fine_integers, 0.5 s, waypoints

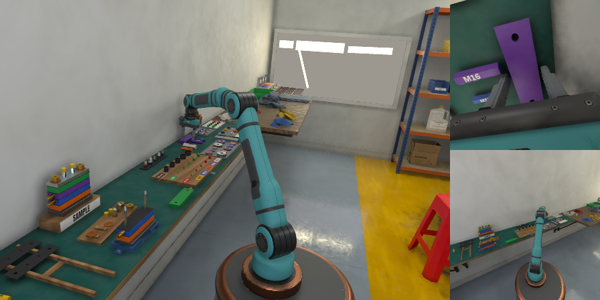R 438 -809 817, 8 -3 -100, 92 -38 9, 56. Base. Camera 435 1218 1442, -11 -94 -32, -99 9 6
43804,-80902,81709,25557,17016,809,5619,0,0,0

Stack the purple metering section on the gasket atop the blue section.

43773,-80832,82663,25600,17024,768,3452,8,12,0
